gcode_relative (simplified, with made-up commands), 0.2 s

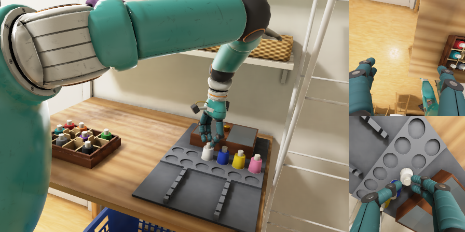R 521 -411 83, 3 2 -100, 76 65 3, 19, tips 0 -19 145, 12 17 146, -12 17 146. L 441 327 209, 0 0 -100, 0 -100 0, 126, tips 0 75 145, 12 -74 147, -12 -74 147. Base. Camera -318 -494 498, 90 22 -38, 27 -96 8

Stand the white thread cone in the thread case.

T1 G91 G1 X-0.4 Y-0.1 Z-9.3 A0.0 B0.0 C0.0 S18.7
